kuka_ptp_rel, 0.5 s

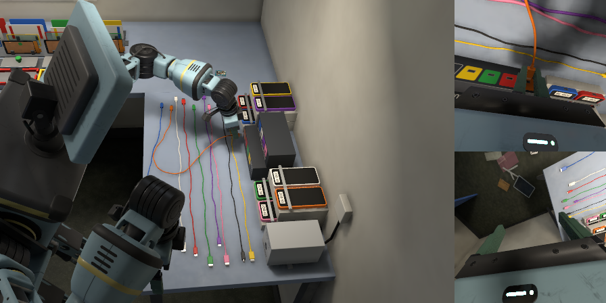R joints 149 48 -82 102 -60 114 -118, 420 -249 382, 0 0 -100, 0 100 0, 110. L joints 95 67 -73 94 72 -76 37, 554 456 51, 26 5 -97, -19 98 0, 15. Torso joints 405. Base. Camera 523 -656 1184, 0 67 -74, 100 7 7

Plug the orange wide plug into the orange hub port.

R: PTP_REL {A1 -0.14, A2 0.03, A3 -0.07, A4 0.06, A5 -0.07, A6 -0.10, A7 -0.03}
L: PTP_REL {A1 1.80, A2 -1.91, A3 -1.83, A4 -3.70, A5 0.38, A6 1.07, A7 -1.51}
L: GRIP(0.1)
